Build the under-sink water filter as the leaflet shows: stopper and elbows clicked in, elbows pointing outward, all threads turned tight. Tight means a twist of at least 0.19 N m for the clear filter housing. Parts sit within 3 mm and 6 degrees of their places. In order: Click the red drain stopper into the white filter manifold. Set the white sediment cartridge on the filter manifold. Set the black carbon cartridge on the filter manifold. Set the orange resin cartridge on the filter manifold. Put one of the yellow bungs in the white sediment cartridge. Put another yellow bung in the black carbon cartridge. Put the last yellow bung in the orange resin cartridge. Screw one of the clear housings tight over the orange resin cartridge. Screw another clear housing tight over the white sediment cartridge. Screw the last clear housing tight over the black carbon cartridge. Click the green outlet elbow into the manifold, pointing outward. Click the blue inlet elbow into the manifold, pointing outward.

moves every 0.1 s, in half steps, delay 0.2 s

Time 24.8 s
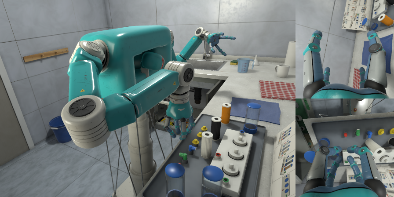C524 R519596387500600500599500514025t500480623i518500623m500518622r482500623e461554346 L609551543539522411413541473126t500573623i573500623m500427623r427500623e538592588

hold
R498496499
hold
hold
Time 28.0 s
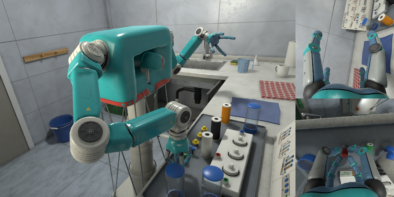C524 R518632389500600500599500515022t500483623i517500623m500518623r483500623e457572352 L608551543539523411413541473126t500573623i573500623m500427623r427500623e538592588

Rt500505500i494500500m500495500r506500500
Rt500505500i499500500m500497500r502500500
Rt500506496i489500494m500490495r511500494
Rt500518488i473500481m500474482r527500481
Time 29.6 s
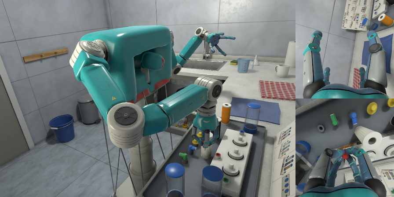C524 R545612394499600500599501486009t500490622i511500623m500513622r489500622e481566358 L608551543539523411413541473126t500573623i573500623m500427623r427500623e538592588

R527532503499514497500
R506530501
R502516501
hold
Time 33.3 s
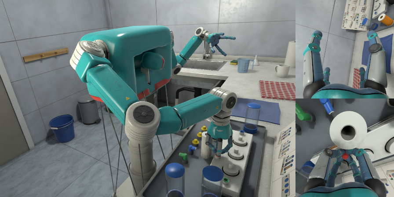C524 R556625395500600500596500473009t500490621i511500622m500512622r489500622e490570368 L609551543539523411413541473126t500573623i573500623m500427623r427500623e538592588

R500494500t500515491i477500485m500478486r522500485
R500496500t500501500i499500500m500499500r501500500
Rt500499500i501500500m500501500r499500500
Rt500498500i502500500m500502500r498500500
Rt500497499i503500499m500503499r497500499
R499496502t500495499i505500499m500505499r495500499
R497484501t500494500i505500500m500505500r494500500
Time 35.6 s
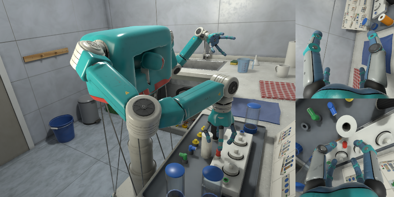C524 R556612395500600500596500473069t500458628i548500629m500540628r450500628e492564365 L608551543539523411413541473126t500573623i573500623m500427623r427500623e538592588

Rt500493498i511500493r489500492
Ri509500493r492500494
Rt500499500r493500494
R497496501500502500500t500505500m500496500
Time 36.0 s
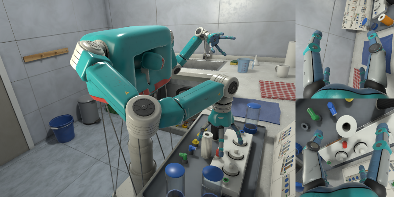C524 R556612395500600500596500473126t500428623i590500614m500571623r411500614e492565365 L608551543539523411413541473126t500573623i573500623m500427623r427500623e538592588

R490490502504506495500t500513500m500488500
R482484505508512488500t500512500m500488500
R476480509514524478500t500510500m500489500
R471476511520534470500t500507500m500489500
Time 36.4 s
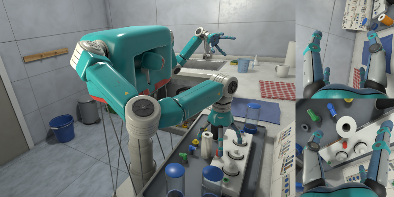C524 R556612396501600500596499472126t500430623i594500611m500570623r405500609e490565364 L609551543539523411413541473126t500573623i573500623m500427623r427500623e538592588

R465472510529538465500t500505500m500489500
R462470511535540461500t500505500m500489500
R462470511539542463500t500506500m500489500
R464470512544540465500t500507500m500489500
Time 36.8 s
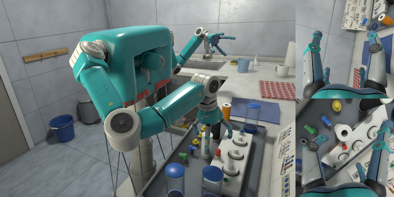C524 R550607398524596513585486449096t500444623i594500611m500553624r404500608e475572359 L609551543539522411413541473126t500573623i573500623m500427623r427500623e538592588

R466474513545536468500t500508500m500488500
R466476511544534469500t500508500m500495500
R474482510539526476500t500508500m500495500
R481490509531518481500t500508500m500497500
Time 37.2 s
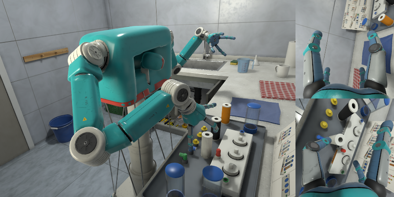C524 R543600401555578529560487421076t500451623i594500611m500541624r404500608e452584359 L608551543539522411413541473126t500573623i573500623m500427623r427500623e538592588

R491500509518510488500t500503500m500494499
R499506506509504495500t500513497i500500499m500478493r503500503
R503506503t500503499i502500498m500498499r499500500
Rt500513497i501500499m500487496r502500502
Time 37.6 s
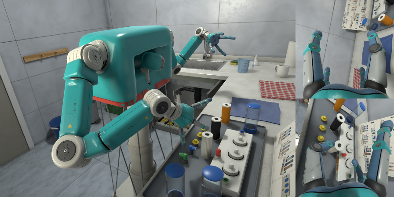C524 R539598404570562536546499411062t500460623i594500611m500536623r404500608e437591366 L608551543539522411413541473126t500573623i573500623m500427623r427500623e538592588

Rt500499501m500510503r499500499
hold
Ri503500497
hold
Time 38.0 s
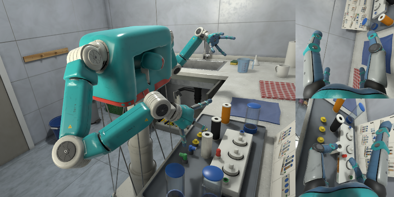C524 R539599404571561537546500411041t500470621i592500612m500524621r405500610e437592367 L608551543539523411413541473126t500573623i573500623m500427623r427500623e538592588

hold
Ri502500498
Ri502500498m500501500
Ri502500498
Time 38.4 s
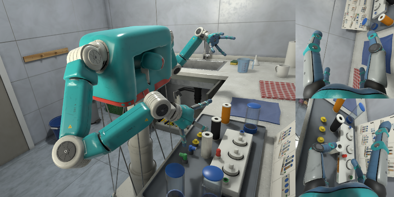C524 R539599404571561537546500411055t500466623i592500612m500534623r405500610e437592367 L608551543539523411413541473126t500573623i573500623m500427623r427500623e538592588

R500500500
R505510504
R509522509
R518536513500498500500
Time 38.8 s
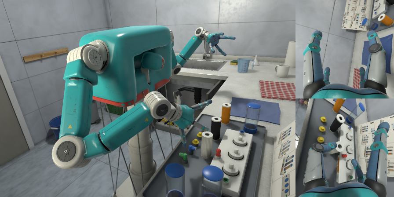C524 R539599404571561537546500411055t500466623i590500614m500535623r405500610e437592367 L608551543539522411413541473126t500573623i573500623m500427623r427500623e538592588

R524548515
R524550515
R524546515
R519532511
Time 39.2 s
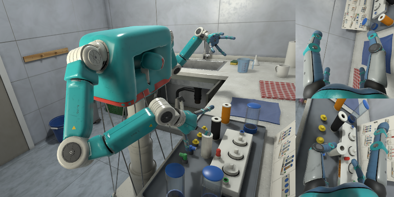C524 R543607406570561537547500412055t500466623i590500614m500535623r405500610e439595370 L608551543539522411413541473126t500573623i573500623m500427623r427500623e538592588

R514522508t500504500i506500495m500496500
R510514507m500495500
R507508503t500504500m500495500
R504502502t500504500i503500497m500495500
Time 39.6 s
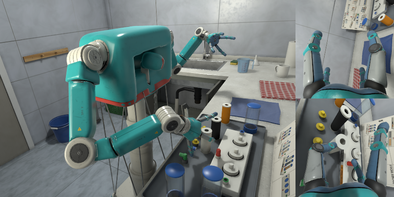C524 R547616409570561537547500412054t500467623i591500613m500534623r405500610e441598374 L608551543539523411413541473126t500573623i573500623m500427623r427500623e538592588

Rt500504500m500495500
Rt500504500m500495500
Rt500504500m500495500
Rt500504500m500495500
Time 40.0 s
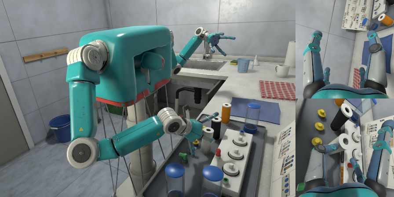C524 R548617410570561537547500412043t500472623i595500610m500528623r405500610e442599375 L608551543539523411413541473126t500573623i573500623m500427623r427500623e538592588

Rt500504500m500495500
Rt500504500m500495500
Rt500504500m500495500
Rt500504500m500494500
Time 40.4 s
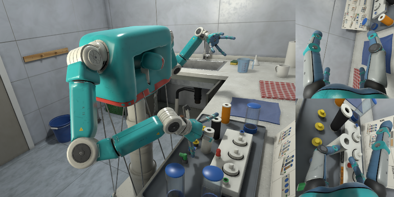C524 R548617410570561537547500412033t500477623i593500611m500523623r405500610e442599375 L608551543539522411413541473126t500573623i573500623m500427623r427500623e538592588

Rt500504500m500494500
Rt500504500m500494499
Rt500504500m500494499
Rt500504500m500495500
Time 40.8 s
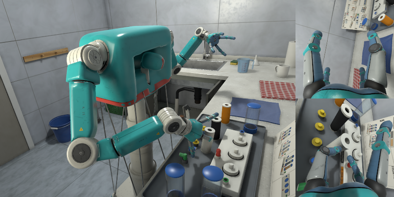C524 R548617410570561537547500412022t500481623i593500611m500517624r405500610e442599375 L608551543539522411413541473126t500573623i573500623m500427623r427500623e538592588

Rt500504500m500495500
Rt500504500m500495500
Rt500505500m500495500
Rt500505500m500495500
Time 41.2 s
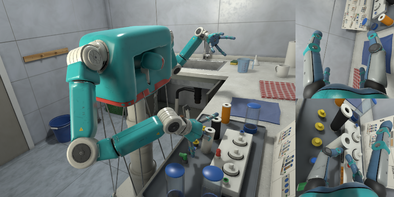C524 R548617410570561537547500412012t500486623i593500611m500511623r405500610e442599375 L608551543539522411413541473126t500573623i573500623m500427623r427500623e538592588

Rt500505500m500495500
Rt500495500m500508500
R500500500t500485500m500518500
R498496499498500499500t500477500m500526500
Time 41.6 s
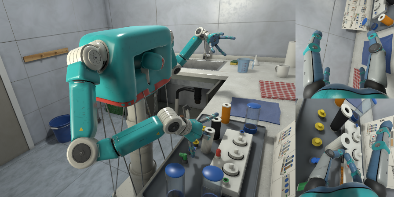C524 R548617410570561537547500412000t500492623i593500611m500506624r405500610e442599375 L608551543539522411413541473126t500573623i573500623m500427623r427500623e538592588

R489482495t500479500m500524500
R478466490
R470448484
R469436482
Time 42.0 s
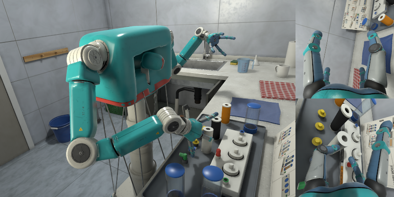C524 R548616409570561537547499412042t500472623i593500611m500526624r405500610e442598374 L608551543539522411413541473126t500573623i573500623m500427623r427500623e538592588

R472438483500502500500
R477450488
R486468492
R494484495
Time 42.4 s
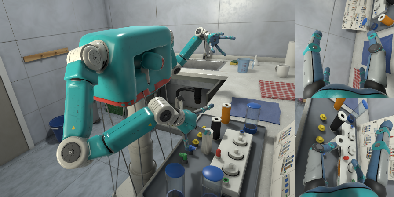C524 R542605406571561536546499411056t500466623i593500611m500535623r405500610e438594369 L608551543539522411413541473126t500573623i573500623m500427623r427500623e538592588

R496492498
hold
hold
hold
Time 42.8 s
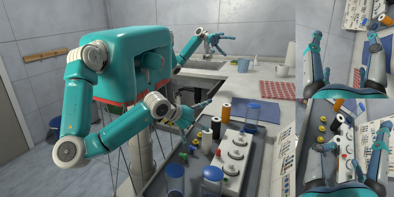C524 R539599404571561536546499411056t500466623i593500611m500535623r405500610e437592367 L608551543539522411413541473126t500573623i573500623m500427623r427500623e538592588

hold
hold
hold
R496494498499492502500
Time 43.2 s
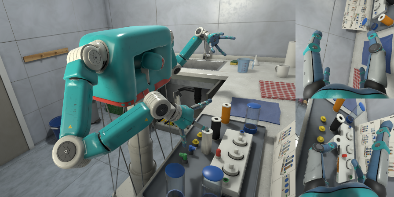C524 R539599404571561536546500411056t500466623i593500611m500535623r405500610e437592367 L608551543539522411413541473126t500573623i573500623m500427623r427500623e538592588

R494492495499484502500
R493492492498474504500
R492490494498462505500
R490492493498454504500
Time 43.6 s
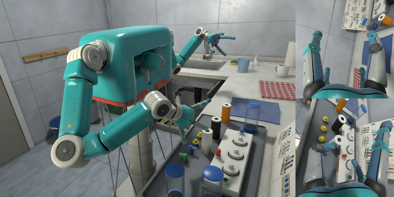C524 R539599403568562540551500414056t500466623i593500611m500535623r405500610e437590365 L608551543539522411413541473126t500573623i573500623m500427623r427500623e538592588

R492494494500454500500
R495498498503462497500
R499502502503470497500
R503506503
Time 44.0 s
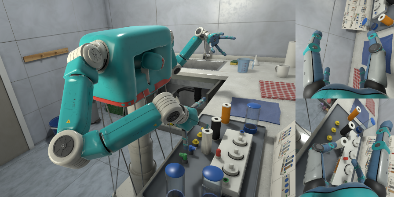C524 R537597402553563556572500431056t500466623i593500611m500535623r405500610e441583358 L608551543539522411413541473126t500573623i573500623m500427623r427500623e538592588

R503508503500496500500
R501504503
hold
hold
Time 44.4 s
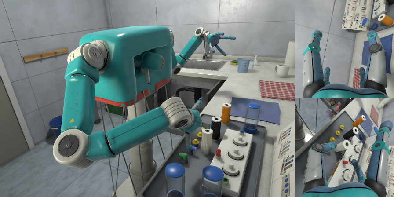C524 R537599403543561566584501445056t500466623i593500611m500535623r405500610e444583358 L608551543539523411413541473126t500573623i573500623m500427623r427500623e538592588

hold
hold
hold
hold
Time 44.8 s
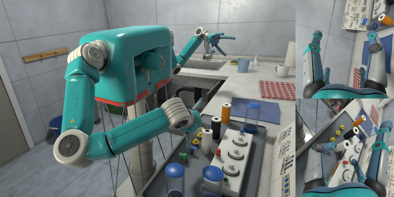C524 R537599403543562566584501445056t500466623i593500611m500535623r405500610e444583358 L608551543539523411413541473126t500573623i573500623m500427623r427500623e538592588

R511492509501506498500
R522488519501514498500
R527490523500522500500
R528496521501524498500
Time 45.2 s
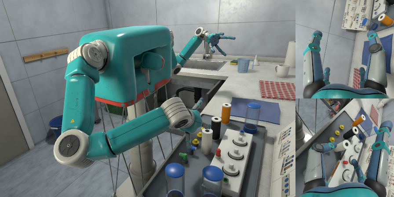C524 R538599404545561565582500443056t500466623i593500611m500535623r405500610e445583358 L608551543539523411413541473126t500573623i573500623m500427623r427500623e538592588

R519502517502516496500
R507506508
R503504503500502500500
hold
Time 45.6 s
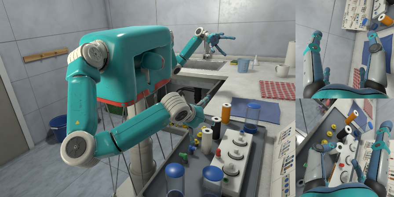C524 R543598408554560558573500432056t500466623i593500611m500535623r405500610e447586361 L608551543539522411413541473126t500573623i573500623m500427623r427500623e538592588

hold
hold
hold
hold
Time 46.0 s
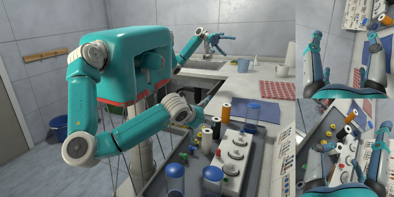C524 R544599408555560558573500431056t500466623i593500611m500535623r405500610e447586361 L608551543539523411413541473126t500573623i573500623m500427623r427500623e538592588

hold
R504514506
R510534511
R518552519
R522562525
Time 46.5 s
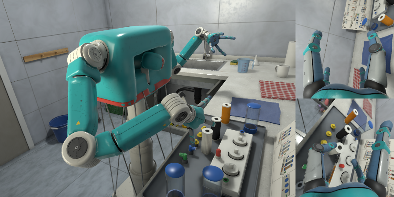C524 R544599408555560558573500431056t500466623i593500611m500535623r405500610e448587362 L608551543539522411413541473126t500573623i573500623m500427623r427500623e538592588

R521554522
R516538518t500504500m500496500
R511524514t500505500m500495500
R507514510t500505500m500495500
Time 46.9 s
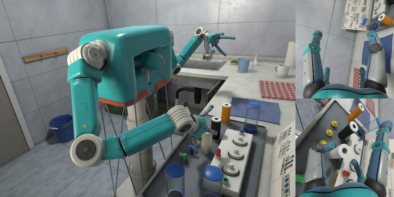C524 R548613413555560558573500432056t500466623i593500611m500535623r405500610e450592367 L608551543539523411413541473126t500573623i573500623m500427623r427500623e538592588

R505506504t500505500m500495500
Rt500505500m500495500
Rt500505500m500495500
Rt500505500m500495500
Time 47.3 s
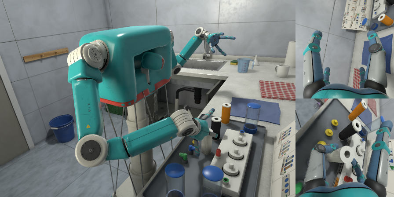C524 R550617415555560558573500432045t500471623i593500611m500530623r405500610e452594370 L608551543539523411413541473126t500573623i573500623m500427623r427500623e538592588

Rt500505500m500497500
Rt500505498m500491497r499500499
R497494501t500515492i500500499m500475488r501500501
R497482501t500524486i497500502m500463477r504500503
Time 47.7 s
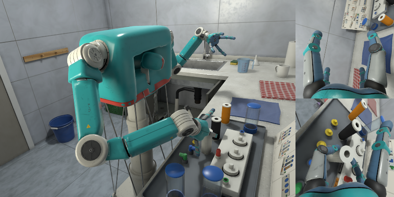C524 R551617415555560558573500431038t500476624i594500611m500527624r405500610e452594370 L608551543539523411413541473126t500573623i573500623m500427623r427500623e538592588

R500466500502502501500t500526484i495500504m500462475r506500505
R506448501502512501500t500526485i496500503r506500505
R517434501500522500500i497500502r505500504
R540430503500530500500r505500503
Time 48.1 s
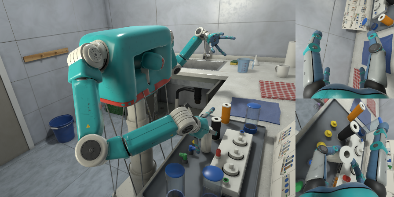C524 R550614415555560558572500431034t500477622i589500615m500525623r408500613e452593369 L608551543539522411413541473126t500573623i573500623m500427623r427500623e538592588

R562434504500534500500
R583450506500536500500
R592470506500536500500i502500499r505500503
R592484506500534500500
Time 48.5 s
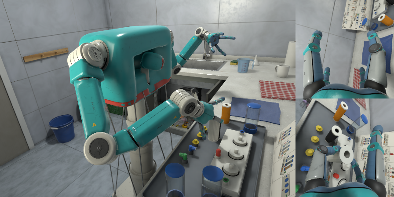C524 R557601415564560547559500419034t500478622i583500619m500525623r414500617e461592370 L608551543539522411413541473126t500573623i573500623m500427623r427500623e538592588

R583492506500530500500r506500503
R562500504500524500500
R540508503500518500500
R519512502500510500500r504500502
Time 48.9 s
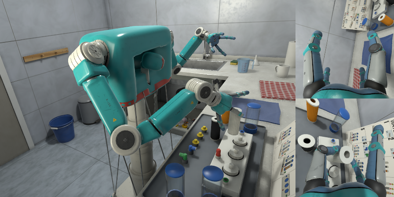C524 R580596416575561527533500406034t500478622i584500618m500525623r419500620e478592380 L608551543539523411413541473126t500573623i573500623m500427623r427500623e538592588

R504510502
R498506499
hold
hold
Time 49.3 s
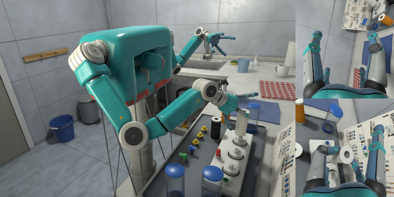C524 R585598416577561520525500403034t500478622i585500618m500525623r424500622e481592384 L608551543539523411413541473126t500573623i573500623m500427623r427500623e538592588

hold
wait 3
R501506503499500497500
R501516503500500496500
R499520502
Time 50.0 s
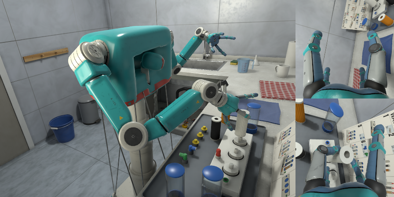C524 R585599416577561520525500403034t500478622i585500618m500525623r425500622e481593384 L608551543539522411413541473126t500573623i573500623m500427623r427500623e538592588

R500518500499500497500
R500516500
R499516502
R499512502
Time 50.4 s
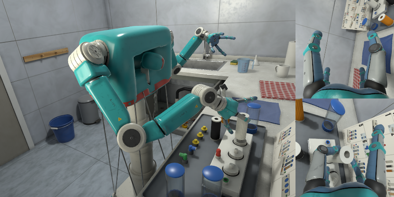C524 R586603416578559520525499403034t500478622i585500618m500525623r425500622e479595385 L608551543539523411413541473126t500573623i573500623m500427623r427500623e538592588

R500508500
hold
hold
Rt500519490m500470483
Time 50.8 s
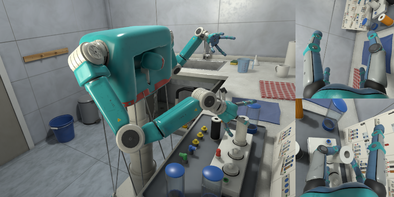C524 R586606417579559520525499403034t500478622i585500618m500525623r425500622e478596386 L608551543539523411413541473126t500573623i573500623m500427623r427500623e538592588

R499498502500500500500t500507497m500488496
R499496502t500499500m500501500
Rt500498500m500502500
Rt500497500m500503500
R498494499t500496500m500503500
R492484499t500494500i505500496m500505500r490500494
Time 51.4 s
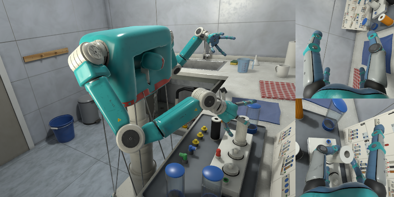C524 R586606417579559520525499403039t500476622i585500618m500527623r425500622e478596386 L608551543539523411413541473126t500573623i573500623m500427623r427500623e538592588

R483474499m500504500r488500494
R467468505500494500500t500494501i506500496m500505500r488500493e485496480
R451466516500488500500i508500494m500503500r489500492e476496474
R433474532500480500500i507500494r492500493e467502476
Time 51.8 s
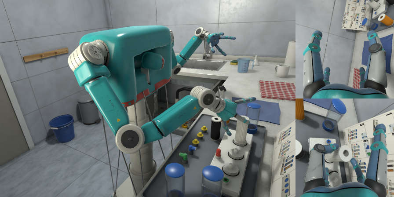C524 R584603417579559520525499403048t500470622i587500616m500532623r418500619e478595385 L608551543539522411413541473126t500573623i573500623m500427623r427500623e538592588

R421484546499476502500r491500492e459506479
R422490548502474501500t500499500
R429492545503476499500
R447500535503480499500r494500495
